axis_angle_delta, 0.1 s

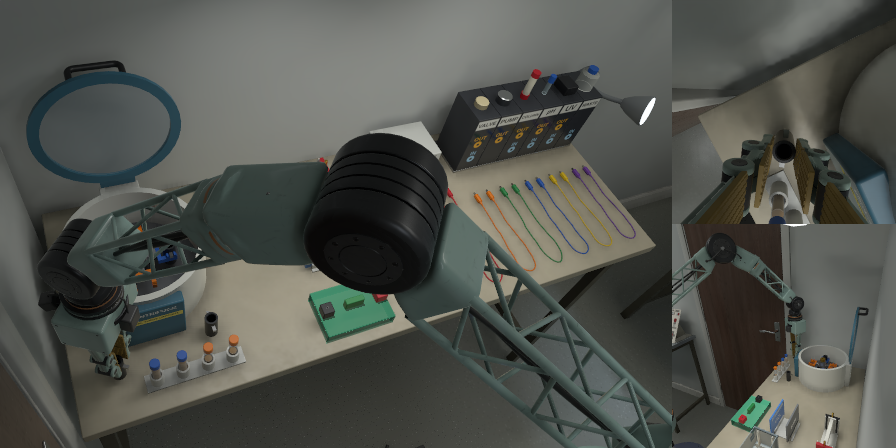R 601 690 922, -1 -1 -100, 83 -55 0, 26. Base. Camera 95 651 1997, 50 -36 -79, -39 -91 16

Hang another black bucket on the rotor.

position: 0.0 0.0 1.3; rotation: 0.00 0.00 1.00 0.5; gripper: 1.7
base: 0.0 0.0 0.0
